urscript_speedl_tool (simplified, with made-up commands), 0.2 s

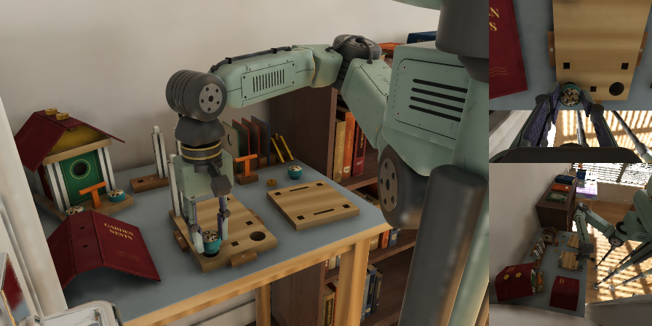R -76 374 532, 0 100 0, 89 0 45, 37. Base. Camera 432, -2 41 91, 100 4 0

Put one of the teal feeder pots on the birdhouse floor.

speedl(in_tool([-0.001, -0.004, 0.017, 0.00, 0.00, 0.00]), a=5)
rq_move(252)
set_base([0.000, 0.000, 0.00])
